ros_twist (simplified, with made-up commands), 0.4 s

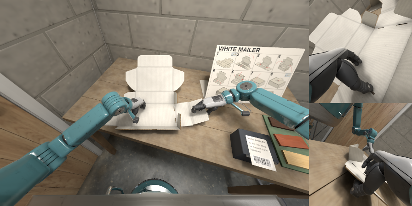R 464 -221 45, -3 40 -92, -6 91 40, 26, tips 17 18 107, 16 75 107, 6 44 74. L 488 83 16, 1 0 -100, -90 43 -1, 73, tips 15 -1 124, 21 -89 125, 4 -90 124. Base. Head 0 52. Camera 156 0 520, 62 0 -78, 0 -100 0

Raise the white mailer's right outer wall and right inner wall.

right_twist: {linear: {x: 0.036, y: 0.062, z: 0.106}, angular: {x: -0.58, y: -0.02, z: -0.16}}
right_gripper: {position: 0.026}
right_thumb: {thumb_x: 0.000, thumb_y: 0.000, thumb_z: 0.000}
right_index: {index_x: 0.000, index_y: 0.000, index_z: 0.000}
right_middle: {middle_x: 0.000, middle_y: 0.000, middle_z: 0.000}
left_twist: {linear: {x: 0.000, y: 0.000, z: 0.000}, angular: {x: 0.00, y: 0.00, z: 0.00}}
left_gripper: {position: 0.071}
left_thumb: {thumb_x: -0.001, thumb_y: 0.008, thumb_z: 0.001}
left_index: {index_x: 0.000, index_y: -0.005, index_z: 0.002}
left_middle: {middle_x: -0.001, middle_y: -0.004, middle_z: 0.001}
cmd_vel: {linear: {x: 0.000, y: 0.000}, angular: {z: 0.000}}
head: {pan: 0.00, tilt: 0.00}
